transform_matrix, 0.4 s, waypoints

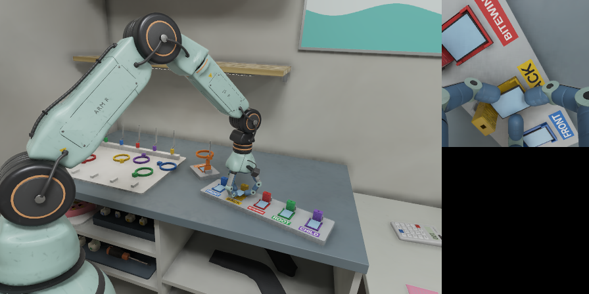R 405 -294 29, -5 1 -100, -21 98 2, 31, tips 0 -27 133, 17 10 132, -20 12 133. Base. Camera -365 -470 487, 89 28 -35, 31 -95 4
matrix: -0.978 -0.205 -0.046 0.405 -0.206 0.979 0.007 -0.294 0.044 0.016 -0.999 0.029; gripper: 0.031; thumb: 0.000 -0.027 0.133; index: 0.017 0.010 0.132; middle: -0.020 0.012 0.133
base: 0.000 0.000 0.000

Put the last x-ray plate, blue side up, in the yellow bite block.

matrix: -0.978 -0.205 -0.044 0.410 -0.206 0.979 0.004 -0.295 0.042 0.012 -0.999 0.024; gripper: 0.017; thumb: 0.000 -0.022 0.131; index: 0.017 0.009 0.132; middle: -0.016 0.007 0.130
base: -0.001 0.000 0.000
